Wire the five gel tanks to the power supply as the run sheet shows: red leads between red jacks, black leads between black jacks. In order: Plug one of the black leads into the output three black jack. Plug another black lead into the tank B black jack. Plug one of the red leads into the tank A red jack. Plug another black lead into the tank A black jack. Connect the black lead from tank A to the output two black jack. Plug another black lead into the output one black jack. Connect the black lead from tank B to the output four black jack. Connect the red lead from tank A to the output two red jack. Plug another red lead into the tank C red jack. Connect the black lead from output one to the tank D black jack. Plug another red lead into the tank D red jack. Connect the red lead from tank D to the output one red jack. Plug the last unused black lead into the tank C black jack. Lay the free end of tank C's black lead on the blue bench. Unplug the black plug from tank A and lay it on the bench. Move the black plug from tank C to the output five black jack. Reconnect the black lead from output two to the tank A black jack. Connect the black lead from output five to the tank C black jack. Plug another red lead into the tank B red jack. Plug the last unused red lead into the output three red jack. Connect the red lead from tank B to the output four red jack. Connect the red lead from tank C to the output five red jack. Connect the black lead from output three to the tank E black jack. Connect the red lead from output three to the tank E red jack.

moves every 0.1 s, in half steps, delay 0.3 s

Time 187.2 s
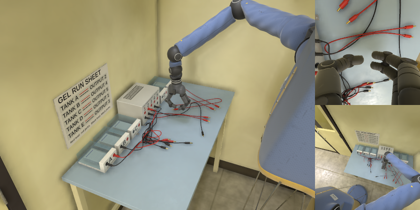C534 R526733584508600495594491466017t500479659i515519660m485519660e609587607

R556510497501424494500e523516507
R558510496503422495500
R560510494503422496500e539514510
R571512494503424496500e560522514
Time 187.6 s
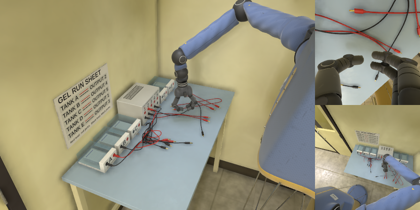C534 R538735583513599502596487525017t500479659i515519660m485519660e613590608

R580514496505426497500e567516514
R578516496504448499500e577528512
R573520494502474498500e578538510
R548528496500490498500e542528505
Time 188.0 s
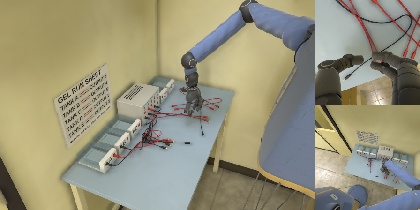C534 R553739583511599512565484575017t500479659i515519660m485519660e623592610

R517532497
R500520498
R498504498
hold
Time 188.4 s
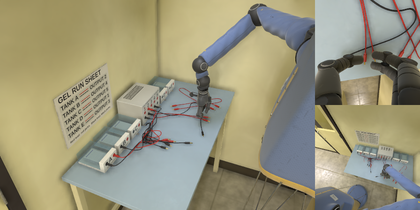C534 R566745583510598515549482586017t500479659i515519660m485519660e636598612

hold
hold
hold
hold
